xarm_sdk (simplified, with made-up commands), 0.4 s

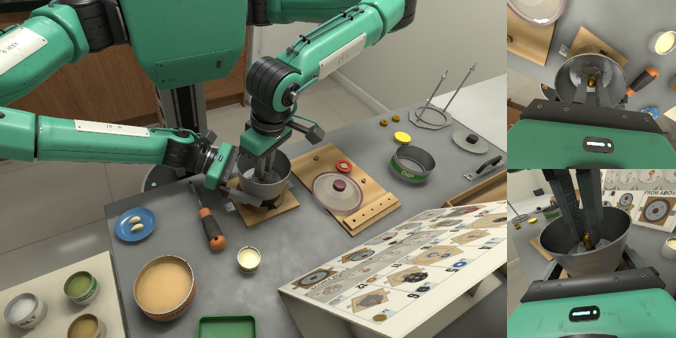R 558 2 51, 63 73 -25, 76 -65 0, 105. L 559 1 97, 0 0 -100, 38 -92 0, 17. Base. Camera 906 -230 550, -58 35 -74, 46 89 6
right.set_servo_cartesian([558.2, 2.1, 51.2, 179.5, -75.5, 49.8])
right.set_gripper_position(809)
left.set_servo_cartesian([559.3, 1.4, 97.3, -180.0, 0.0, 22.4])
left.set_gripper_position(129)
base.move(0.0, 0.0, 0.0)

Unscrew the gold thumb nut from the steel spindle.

right.set_servo_cartesian([557.9, 2.2, 49.2, 180.2, -74.8, 48.9])
right.set_gripper_position(740)
left.set_servo_cartesian([558.1, 2.1, 89.0, -180.0, 0.1, 22.4])
left.set_gripper_position(54)
